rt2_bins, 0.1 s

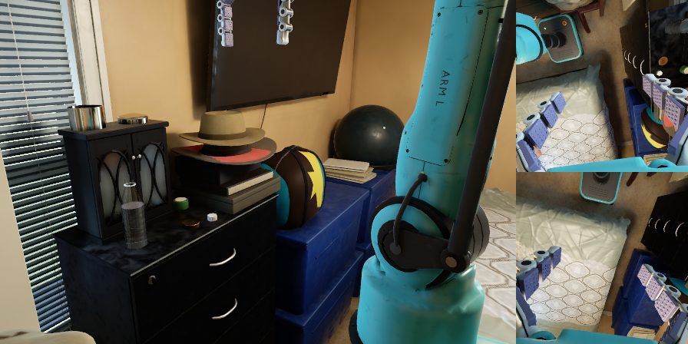R 423 85 522, -1 1 -100, 1 100 1, 116. L 149 535 535, 0 1 -100, 1 100 1, 116. Camera -428 120 498, 78 55 -29, 57 -82 0

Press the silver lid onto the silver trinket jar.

0 128 138 119 134 135 121 0 131 137 126 133 134 123 0
